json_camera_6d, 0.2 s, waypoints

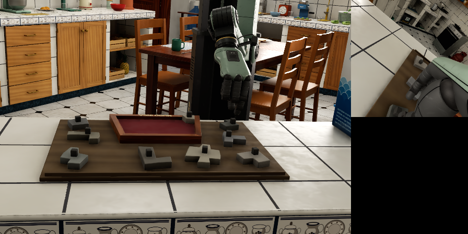R 167 -29 1205, -6 95 31, 17 32 -93, 14, tips 19 33 149, 20 80 150, 8 53 89, -13 49 79. Base. Camera 1325, 6 -95 -31
{"arm": {"position": [0.167, -0.029, 1.205], "rotation": [0.983, 0.007, 0.184, 0.173, 0.317, -0.933], "gripper": 0.014, "thumb": [0.019, 0.033, 0.149], "index": [0.020, 0.080, 0.150], "middle": [0.008, 0.053, 0.089], "ring": [-0.013, 0.049, 0.079]}, "base": [0.000, 0.000, 0.000]}

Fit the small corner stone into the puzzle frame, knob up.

{"arm": {"position": [0.166, -0.011, 1.210], "rotation": [0.983, 0.006, 0.184, 0.173, 0.317, -0.933], "gripper": 0.007, "thumb": [0.019, 0.038, 0.149], "index": [0.021, 0.074, 0.150], "middle": [0.008, 0.052, 0.089], "ring": [-0.013, 0.049, 0.079]}, "base": [0.000, 0.000, 0.000]}
